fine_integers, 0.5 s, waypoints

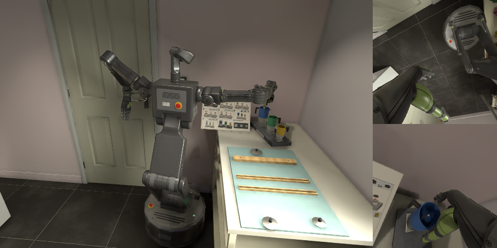R 434 -619 195, 0 1 -100, 99 -13 0, 94, tips 15 -8 124, 24 101 125, 6 102 125, -10 40 66, -21 39 59. L 24 379 161, -88 -37 -30, -21 -25 94, 96, tips 15 12 123, 21 -106 124, 4 -106 125, -13 -107 122, -28 -104 102. Base. Camera -1320 -438 785, 88 23 -42, 27 -96 2
43436,-61853,19514,-23612,-20640,-137,9412,1493,-770,12431,2396,10132,12544,609,10153,12507,-1014,4017,6597,-2131,3915,5945,2378,37934,16142,17228,-9664,-8965,9600,1504,1199,12309,2110,-10567,12423,401,-10621,12530,-1255,-10690,12154,-2815,-10437,10222,0,0,0

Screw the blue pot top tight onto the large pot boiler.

43644,-62162,19465,-17081,-26439,-83,9428,1486,-778,12477,2399,10136,12542,607,10134,12508,-1019,4025,6591,-2099,3906,5952,2476,37845,16190,17235,-9656,-8983,9600,1503,1199,12309,2110,-10565,12424,402,-10619,12530,-1255,-10692,12154,-2815,-10436,10223,-21,12,-4
